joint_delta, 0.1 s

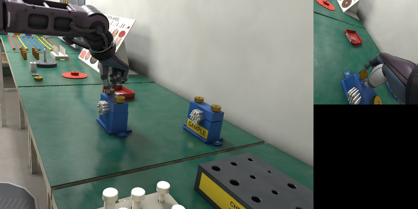R joints 94 58 -95 92 108 -54 -28, 535 -207 96, 0 0 -100, 57 82 0, 8, tips 4 25 104, 16 54 106, 5 37 58, -8 34 52, -18 34 47. Torso joints 564. Base. Camera 576 -932 312, 12 94 -32, 99 -9 11

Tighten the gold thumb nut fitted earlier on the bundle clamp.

R502502499504497500506501t510496501i496504500m500500500r500500499l501500499 B500500500
